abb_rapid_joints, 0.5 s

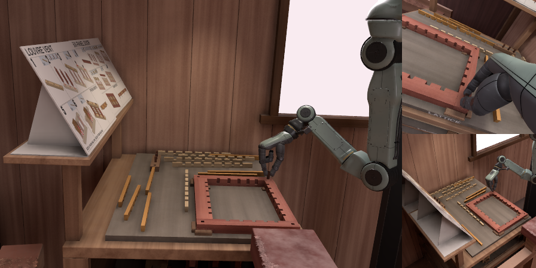R joints 52 -13 134 36 -96 -27, 383 -147 76, 8 23 -97, 99 -13 5, 0, tips 21 44 149, 22 67 150, 8 54 76, -14 51 68. Torso joints 612. Base. Camera 764 1267 592, -8 -96 -26, -100 7 5
MoveAbsJ [51.5,-12.8,134.4,35.8,-96.0,-27.4], vmax, fine, tool0;
g_MoveTo 0.0;
Set_thumb [20.5,43.6,148.6];
Set_index [21.8,66.5,150.3];
Set_middle [7.9,54.3,75.9];
Set_ring [-13.6,51.3,67.8];
Set_torso [611.8];
Set_base [0.0,0.0,0.0];

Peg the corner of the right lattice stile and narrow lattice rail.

MoveAbsJ [51.6,-13.4,133.3,35.7,-94.7,-28.3], vmax, fine, tool0;
Set_thumb [20.3,46.7,147.6];
Set_index [21.8,63.6,149.4];
Set_middle [7.9,53.4,76.4];
Set_ring [-13.5,50.5,68.3];
Set_base [0.1,0.0,0.0];
